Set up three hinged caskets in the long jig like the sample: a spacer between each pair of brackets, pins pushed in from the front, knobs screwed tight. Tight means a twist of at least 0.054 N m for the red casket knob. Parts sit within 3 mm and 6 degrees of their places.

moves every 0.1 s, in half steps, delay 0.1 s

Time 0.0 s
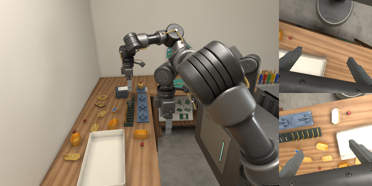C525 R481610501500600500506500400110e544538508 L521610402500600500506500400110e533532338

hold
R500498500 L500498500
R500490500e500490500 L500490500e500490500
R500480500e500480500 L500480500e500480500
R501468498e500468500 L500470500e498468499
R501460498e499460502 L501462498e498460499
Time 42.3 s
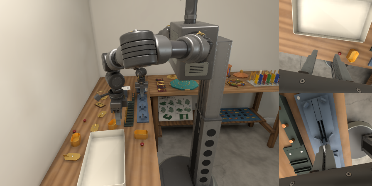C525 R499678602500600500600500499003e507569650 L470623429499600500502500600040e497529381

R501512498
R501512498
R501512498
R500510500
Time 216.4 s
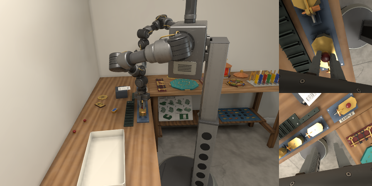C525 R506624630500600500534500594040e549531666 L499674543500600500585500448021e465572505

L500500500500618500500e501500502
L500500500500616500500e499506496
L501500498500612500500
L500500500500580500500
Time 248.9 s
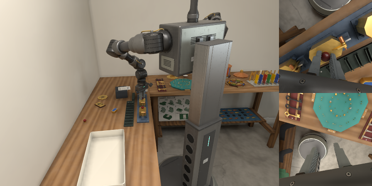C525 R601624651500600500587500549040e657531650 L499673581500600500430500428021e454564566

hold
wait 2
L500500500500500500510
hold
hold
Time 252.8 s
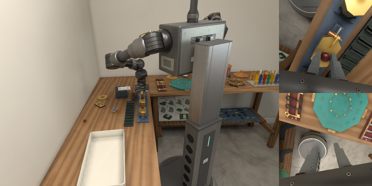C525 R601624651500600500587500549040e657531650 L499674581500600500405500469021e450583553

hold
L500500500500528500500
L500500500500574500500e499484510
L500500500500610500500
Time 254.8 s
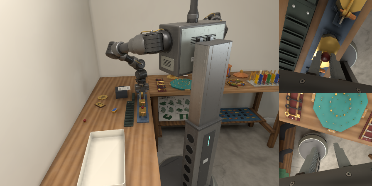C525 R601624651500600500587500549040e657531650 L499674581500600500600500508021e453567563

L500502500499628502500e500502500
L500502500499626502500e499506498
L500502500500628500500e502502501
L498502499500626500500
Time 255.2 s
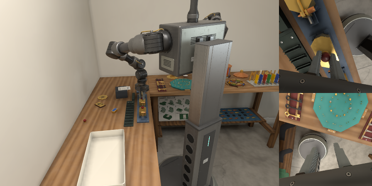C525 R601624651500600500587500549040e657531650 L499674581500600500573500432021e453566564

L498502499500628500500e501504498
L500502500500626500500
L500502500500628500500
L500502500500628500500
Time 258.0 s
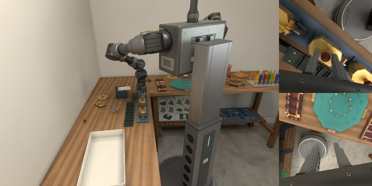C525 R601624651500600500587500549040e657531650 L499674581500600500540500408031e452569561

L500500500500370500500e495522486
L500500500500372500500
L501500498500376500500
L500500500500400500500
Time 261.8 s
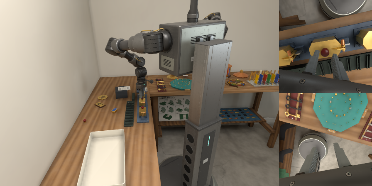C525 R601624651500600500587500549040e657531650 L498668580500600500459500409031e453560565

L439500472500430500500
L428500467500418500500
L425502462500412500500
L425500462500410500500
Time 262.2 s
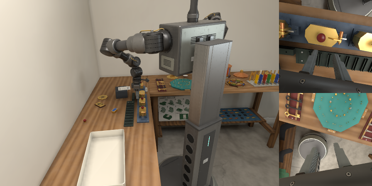C525 R601624651500600500587500549040e657531650 L488667576500600500498500400038e444560556

L425500464500412500500
L426498466500414500500
L425500464500412500500
L425500464500412500500
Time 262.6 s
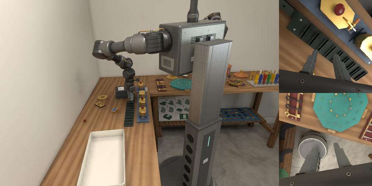C525 R601624651500600500587500549040e657531650 L474667569500600500553500415038e434560541

L425500464500412500500
L426500466500412500500
L427500464500412500500e475492429
L424500466500412500500
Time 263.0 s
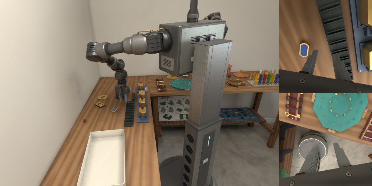C525 R601624651500600500587500549040e657531650 L460667562500600500591500458038e427560526

L425500464500412500500
L425500464500412500500
L427500464499412502500
L424500466499412502500
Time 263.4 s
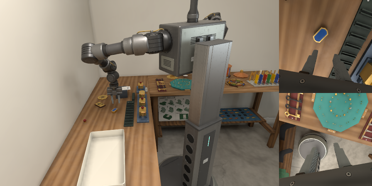C525 R601624651500600500587500549040e657531650 L446667556501600500599499514038e424559513

L427500464500412500500
L427500464500412500500e495494449
L427500464500412500500e496494458
L426500466500412500500e498496460
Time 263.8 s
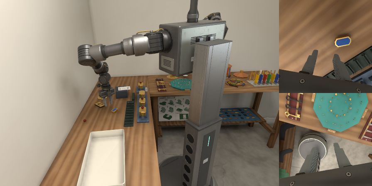C525 R601624651500600500587500549040e657531650 L431667549500600500575500566038e422559502

L424500466500412500500e499498465
L427500464500414500500
L425498464499412502500
L427498464499412502500
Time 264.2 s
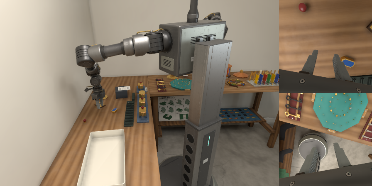C525 R601624651500600500587500549040e657531650 L417667543501600500527500596038e422558496

L424500466499412502500
L425502464500412500500
L424504466500412500500
L429516465500416500500
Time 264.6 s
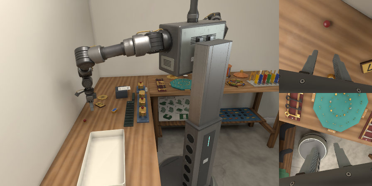C525 R601624651500600500587500549040e657531650 L403667536500600500471500596038e422560492

L437536471500426500500
L452554477499444502500
L471566486499464502500
L485560494
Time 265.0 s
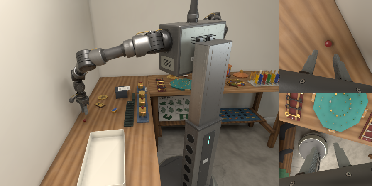C525 R601623651500600500587500549040e657531650 L392672531501600500431500573038e423565494

L496542499500494500500
L500522500
hold
hold
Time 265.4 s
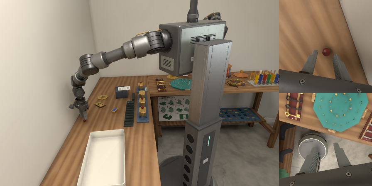C525 R601624651500600500587500549040e657531650 L389682529500600500423500564038e425572499

hold
hold
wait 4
L498500501
L498502501
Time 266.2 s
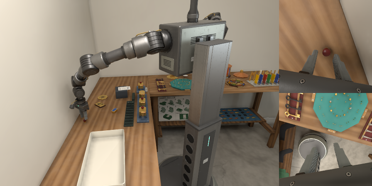C525 R601624651500600500587500549040e657531650 L389682529500600500423500564038e425572499

L497516503
L499528502500502500500
L500534500
L500530500501502502462
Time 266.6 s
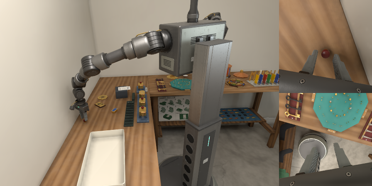C525 R601624651500600500587500549040e657531650 L389685530500600500423500564038e426574501

L500518500
L500508500
L499500502500500500500
hold
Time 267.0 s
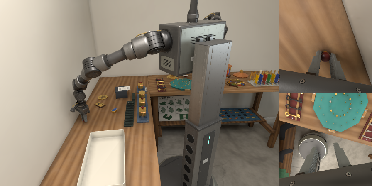C525 R601623651500600500587500549040e657531650 L389689530499600500424499565021e427577502

hold
L500498500
L500490500
L500476500
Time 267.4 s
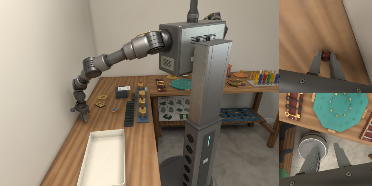C525 R601624651500600500587500549040e657531650 L389689530500600500424500565020e427577503

L505444503500498500500e482450475
L514416510500494500500
L540404529500486500500
L567414551501480498500
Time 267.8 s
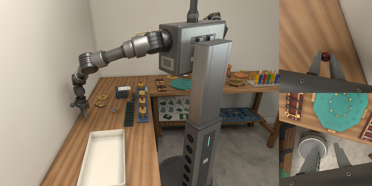C525 R601624651500600500587500549040e657531650 L390677531499600500422499563020e424569498

L594444574501472498500
L611472589501466498500
L623494598499462498500
L623500598498460499500e507518570
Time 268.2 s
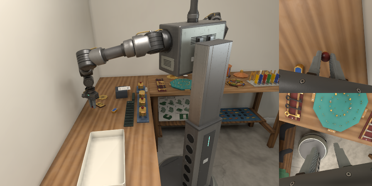C525 R601623651500600500587500549040e657531650 L408668545499600501412499547020e423563495

L623502598500460500500
L623500598500460500500
L624500596501462498500
L623500598501460498500
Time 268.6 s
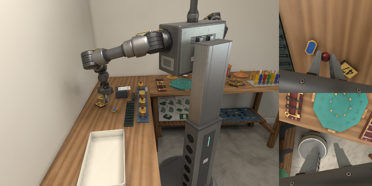C525 R601624651500600500587500549040e657531650 L431668563499600500403499524020e425568509

L623500598501460498500e538530607
L623500598500460500500e547526613
L623500598500462500500e554518617
L623500598500460500500e563510622
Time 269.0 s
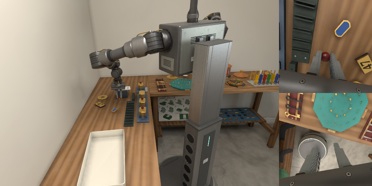C525 R601624651500600500587500549040e657531650 L451668579500600500400500501020e432573529

L623500598500460500500e574502622
L622498596500460500500e583498619
L623498598502462501500e595502613
L620500593502462501500e600508600
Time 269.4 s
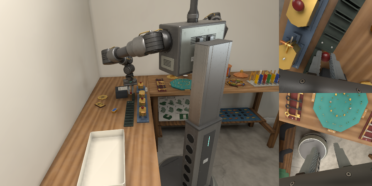C525 R601624651500600500587500549040e657531650 L477668600500600500404500473020e445575552

L608500586502466501500
L588500568500472500500
L558502546501480498500
L533506525
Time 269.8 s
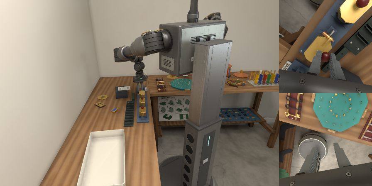C525 R601624651500600500587500549040e657531650 L495668614499600500411499455020e464576568

L510508509
L502510501500500500500
hold
hold
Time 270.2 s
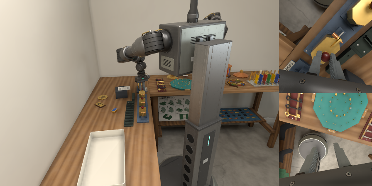C525 R601624651500600500587500549040e657531650 L499669618500600500413500451020e468578571

hold
hold
hold
hold
hold
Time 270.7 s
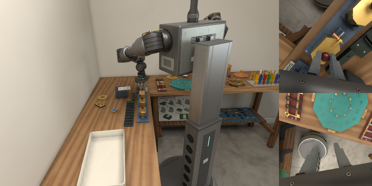C525 R601624651500600500587500549040e657531650 L499670617500600500413500451020e469578571

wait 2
L499502502
L497508503
L499512502
L500512500
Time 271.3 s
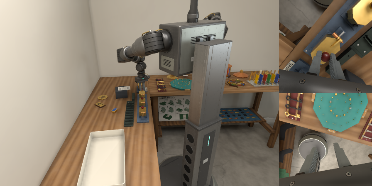C525 R601624651500600500587500549040e657531650 L499670618500600500413500451020e469578571

L500512500
L498512499
hold
L500504500502498501500
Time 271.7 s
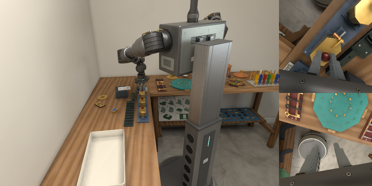C525 R601624651500600500587500549040e657531650 L499673618500600500413500451020e470579571

hold
hold
L500502500500548500500
L500502500500594500500e499476510
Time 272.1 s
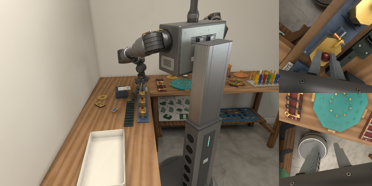C525 R601624651500600500587500549040e657531650 L499673618499600500413500450020e470580571

L500502500500628500500
L498502499500630500500
L498502499498630499500e504466516
L500502500498630499500
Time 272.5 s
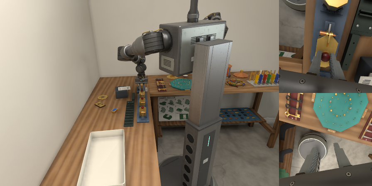C525 R601624651500600500587500549040e657531650 L499673618500600501401500517020e470575573

L500502500499630502500
L500502500500630500500
L500502500500630500500e515464521
L500502500499632502500
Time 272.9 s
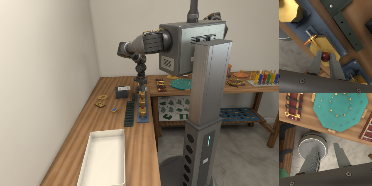C525 R601624651500600500587500549040e657531650 L499673618500600501439499579020e471569576

L500502500499632502500e515474514
L500502500499630502500e507492506
L500502500500630500500
L500502500500630500500e503498503
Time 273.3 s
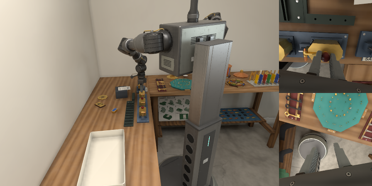C525 R601624651500600500587500549040e657531650 L499673618499600500529500596020e473563579

L500502500500630500500e503502503
L500504500499630502500e501510498
L500504500499630502500e501506498
L500504500499630502500e501504498
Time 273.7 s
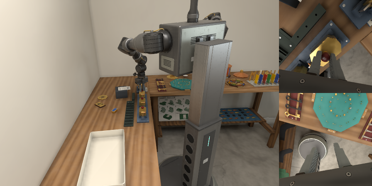C525 R601624651500600500587500549040e657531650 L499673618500600501591500542020e474563579

L500504500500630500500e500502500
L500504500500630500500e500504500
L500504500499632502500e501504498
L501504498499632502500e504502501
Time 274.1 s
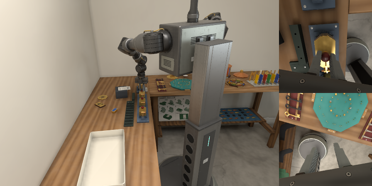C525 R601624651500600500587500549040e657531650 L499673618500600500592500460020e474563579

L501504498499632502500e501504498
L501504498500630500500e502500501
L501504498500630500500e499502498
L501504498500622500500
